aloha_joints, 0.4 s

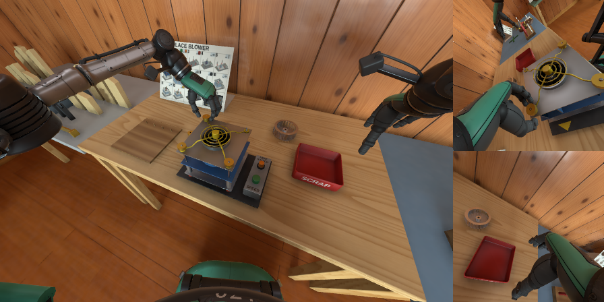R joints 84 81 -63 132 -120 97 -100, 441 -322 221, 0 0 -100, 82 -57 0, 96, tips 15 -12 123, 21 106 124, 4 106 125, -13 107 122, -28 104 102. L joints 97 34 -86 65 122 -79 -71, 576 114 168, 2 0 -100, 16 99 1, 33, tips 15 -23 124, 24 -71 126, 6 -71 125, -10 -40 66, -21 -39 59. Torso joints 234. Base. Head 4 41. Camera 142 6 482, 66 5 -75, 7 -100 -1
[1.689, 0.586, -1.497, 1.134, 2.122, -1.373, -1.241, 0.35, 0.015, -0.023, 0.124, 0.024, -0.071, 0.126, 0.006, -0.071, 0.125, -0.010, -0.040, 0.066, -0.021, -0.039, 0.059, 1.463, 1.414, -1.093, 2.298, -2.088, 1.688, -1.752, 1.00, 0.015, -0.012, 0.123, 0.021, 0.106, 0.124, 0.004, 0.106, 0.125, -0.013, 0.107, 0.122, -0.028, 0.104, 0.102, 0.234, 0.000, 0.000, 0.000, 0.070, 0.717]

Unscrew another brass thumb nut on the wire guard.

[1.722, 0.213, -1.542, 0.558, 2.135, -1.875, -1.977, 0.34, 0.015, -0.022, 0.124, 0.024, -0.071, 0.126, 0.006, -0.071, 0.125, -0.010, -0.040, 0.065, -0.021, -0.039, 0.059, 1.467, 1.414, -1.090, 2.300, -2.083, 1.693, -1.752, 1.00, 0.015, -0.012, 0.123, 0.021, 0.106, 0.124, 0.004, 0.106, 0.125, -0.013, 0.107, 0.122, -0.028, 0.104, 0.102, 0.232, 0.000, 0.000, 0.000, 0.070, 0.716]
